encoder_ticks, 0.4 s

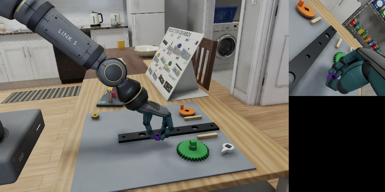R joints 30 27 20 110 -30 9 20, 544 -78 46, 0 0 -100, 99 -11 0, 10, tips 13 26 104, 20 47 106, 5 50 105. Torso joints 470. Base. Camera 437 -544 363, 15 91 -39, 98 -18 -4
2387,2356,2281,3298,1712,2146,2271,10,13,26,104,20,47,106,5,50,105,470,0,0,2048

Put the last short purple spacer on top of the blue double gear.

2095,2252,2145,3362,1668,2179,2466,0,14,40,100,18,40,103,5,44,103,470,0,0,2048
